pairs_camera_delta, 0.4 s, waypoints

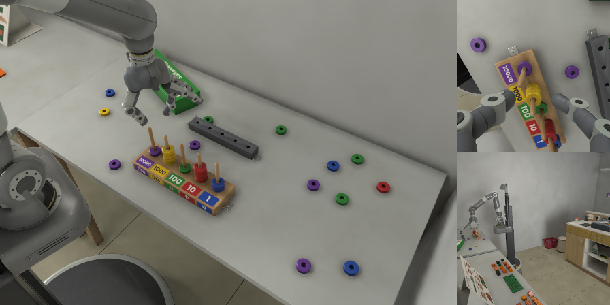R -205 -108 1055, 2 68 73, 85 -39 34, 46, tips 0 -36 176, 30 124 157, 0 34 178, -30 124 157. Base. Camera 880, -2 -68 -73

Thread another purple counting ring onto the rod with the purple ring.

position x=+38 y=+1 z=+29 rotation rx=+0.5 ry=+17.1 rz=+18.1 grip=-1 thumb thumb_x=+0 thumb_y=+1 thumb_z=+0 index index_x=+0 index_y=+0 index_z=+0 middle middle_x=+0 middle_y=+0 middle_z=+0 ring ring_x=+0 ring_y=+0 ring_z=+0
